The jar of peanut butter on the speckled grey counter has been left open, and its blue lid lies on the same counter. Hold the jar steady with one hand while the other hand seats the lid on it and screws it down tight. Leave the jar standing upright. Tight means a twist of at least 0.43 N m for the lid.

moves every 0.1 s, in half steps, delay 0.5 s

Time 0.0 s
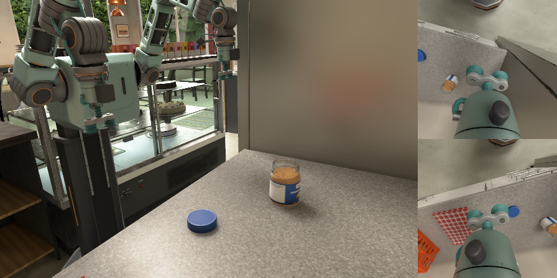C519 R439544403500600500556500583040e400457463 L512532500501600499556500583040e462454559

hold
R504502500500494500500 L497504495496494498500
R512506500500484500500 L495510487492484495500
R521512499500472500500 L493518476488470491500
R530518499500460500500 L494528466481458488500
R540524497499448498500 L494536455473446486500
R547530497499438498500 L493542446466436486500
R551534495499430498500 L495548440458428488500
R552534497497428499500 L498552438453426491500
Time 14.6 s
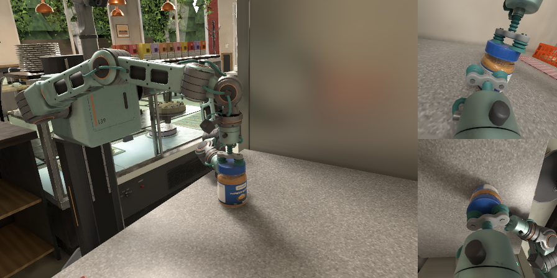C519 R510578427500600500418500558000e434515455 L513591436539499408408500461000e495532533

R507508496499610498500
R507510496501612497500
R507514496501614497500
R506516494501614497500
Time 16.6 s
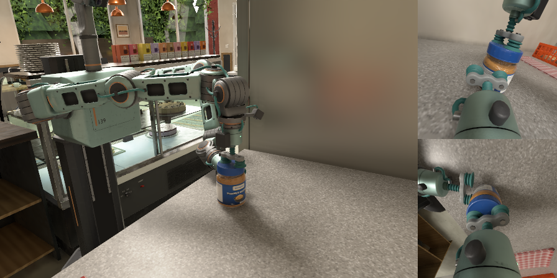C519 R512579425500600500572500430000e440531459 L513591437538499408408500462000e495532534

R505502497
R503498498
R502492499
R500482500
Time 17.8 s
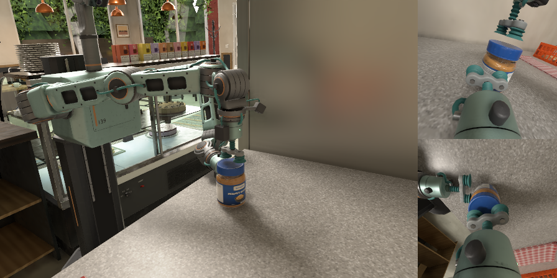C519 R511572425500600500569500428040e438525460 L511591438540500408408500460040e496530534

R488492503 L496492512
R497498502
L500500500500498500500
hold
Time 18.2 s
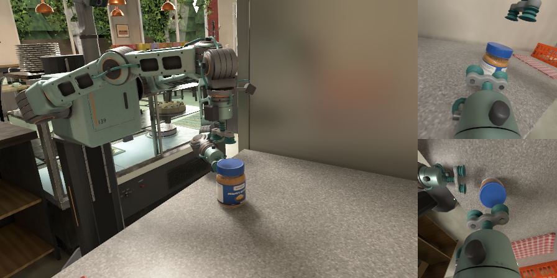C519 R504561428500600500569500428040e434511461 L507587449540500408408500460040e495523537

hold
L500500500
hold
L500500500
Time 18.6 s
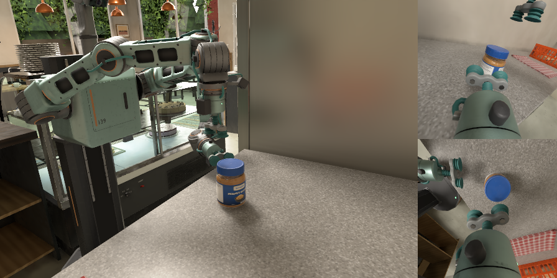C519 R501559429500600500569500428040e433509461 L506586452540500408408500460040e495521537

L498498501
hold
hold
hold
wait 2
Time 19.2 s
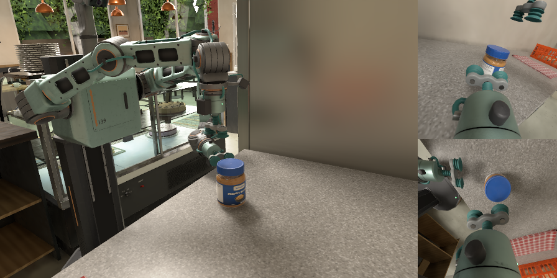C519 R501559429500600500569500428040e433509461 L506586452540500409409500460040e495521537

hold
hold
hold
hold
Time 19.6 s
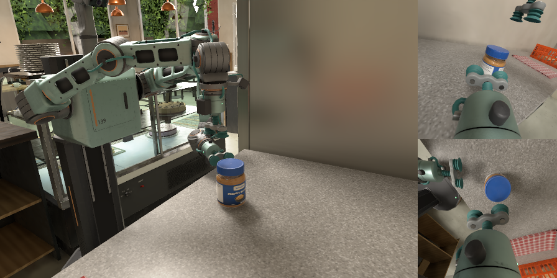C519 R501559429500600500569500428040e433509461 L506586452540500409409500460040e495521537

hold
hold
hold
hold
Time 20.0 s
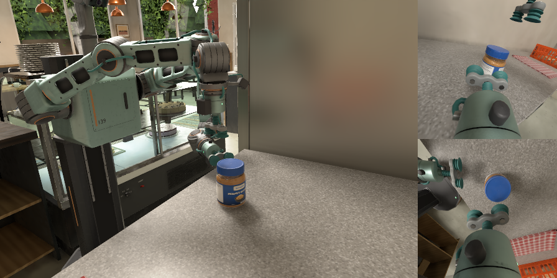C519 R501559429500600500569500428040e433509461 L506586452540500409409500460040e495521537

done
